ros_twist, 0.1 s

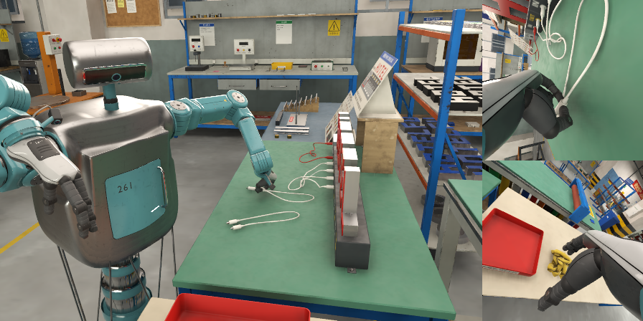R 416 -355 371, 0 0 -100, 100 0 0, 96, tips 15 -12 123, 21 106 124, 4 106 125. L 211 543 14, -50 3 -87, -8 -100 1, 1, tips 17 -36 105, 19 -59 107, 6 -45 63. Base. Camera 988 -643 675, -56 75 -35, 81 58 -3

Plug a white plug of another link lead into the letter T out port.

right_twist: {linear: {x: 0.000, y: 0.000, z: 0.000}, angular: {x: 0.00, y: 0.00, z: 0.00}}
right_gripper: {position: 0.096}
right_thumb: {thumb_x: 0.000, thumb_y: 0.000, thumb_z: 0.000}
right_index: {index_x: 0.000, index_y: 0.000, index_z: 0.000}
right_middle: {middle_x: 0.000, middle_y: 0.000, middle_z: 0.000}
left_twist: {linear: {x: 0.098, y: 0.050, z: 0.033}, angular: {x: -0.04, y: -0.06, z: -1.02}}
left_gripper: {position: 0.000}
left_thumb: {thumb_x: 0.007, thumb_y: -0.017, thumb_z: -0.010}
left_index: {index_x: 0.009, index_y: 0.023, index_z: -0.014}
left_middle: {middle_x: 0.000, middle_y: 0.000, middle_z: 0.000}
cmd_vel: {linear: {x: 0.000, y: 0.000}, angular: {z: 0.00}}
